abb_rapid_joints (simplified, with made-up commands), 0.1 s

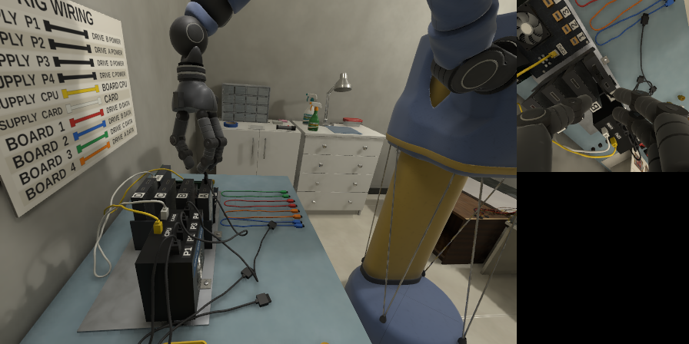R joints 155 43 99 93 38 37 65, 273 -996 1022, 19 6 -98, 54 83 15, 29, tips 0 -27 176, 15 25 178, -15 25 178. Torso joints 684. Base. Camera 787 -902 1231, -91 9 -41, 7 100 7
MoveAbsJ [155.2,42.9,98.8,93.3,38.2,36.7,64.5], v10, fine, tool0;
g_MoveTo 29.4;
Set_thumb [0.0,-26.7,176.4];
Set_index [15.2,25.0,177.8];
Set_middle [-15.2,25.4,177.8];
Set_torso [684.3];
Set_base [0.0,0.0,0.0];

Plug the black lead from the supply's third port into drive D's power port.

MoveAbsJ [154.6,42.9,98.9,93.6,37.8,36.3,64.4], v30, fine, tool0;
g_MoveTo 30.0;
Set_thumb [0.0,-27.0,176.5];
Set_index [15.2,25.7,177.8];
Set_middle [-15.2,25.8,177.9];
